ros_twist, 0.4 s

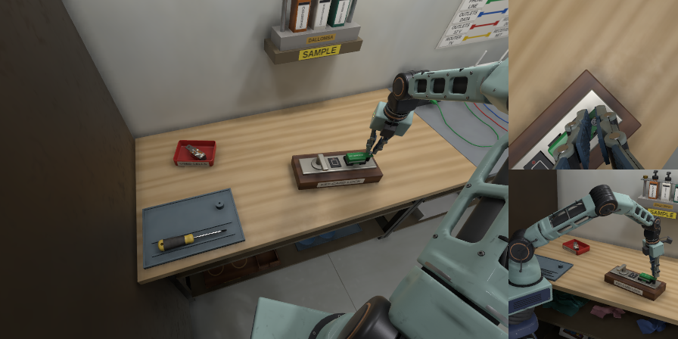R 661 -124 118, 20 -4 -98, -19 -98 0, 9. Base. Head 12 51. Camera -6 151 734, 61 13 -78, 21 -98 0

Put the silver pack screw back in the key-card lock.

twist: {linear: {x: 0.000, y: -0.001, z: -0.012}, angular: {x: 0.00, y: 0.00, z: 0.00}}
gripper: {position: 0.000}
cmd_vel: {linear: {x: 0.000, y: 0.000}, angular: {z: 0.000}}
head: {pan: 0.00, tilt: 0.00}
